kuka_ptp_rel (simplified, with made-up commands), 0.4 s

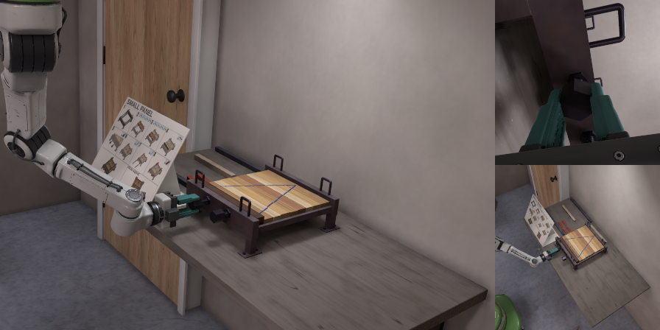R joints -80 43 136 101 75 -56 -24, 811 25 85, 100 0 0, 0 0 100, 32. Torso joints 599. Base. Camera -132 -1337 842, 60 72 -35, 78 -61 8

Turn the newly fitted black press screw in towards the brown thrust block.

PTP_REL {A1 6.69, A2 3.85, A3 1.29, A4 -0.54, A5 -3.20, A6 -6.60, A7 47.48}
GRIP(0.0)
